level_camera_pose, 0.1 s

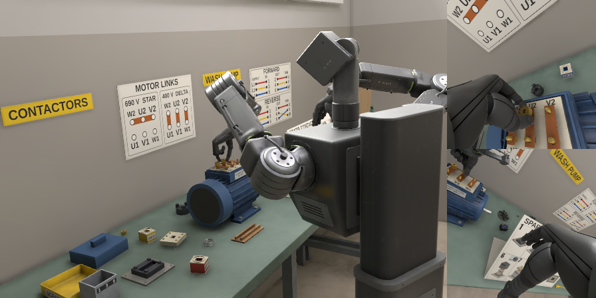R 327 297 1490, 0 100 0, -55 0 84, 81, tips 13 -10 103, 18 89 104, 3 90 105, -11 90 102, -24 88 86. L -27 399 1510, 0 100 1, 100 0 -10, 6, tips 13 -26 105, 13 -53 106, 5 -37 62, -9 -34 56, -18 -33 50. Base. Camera 599, -2 23 97, 100 7 0
R582574622500600500445500584081t500500500i500500500m500500500r500500500l500500500 L493600628500600501600500490006t500500500i500500500m500500500r500500500l500500500 B500500500

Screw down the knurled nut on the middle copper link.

L493600628500600501586500449000t500495498i501508498m500501499
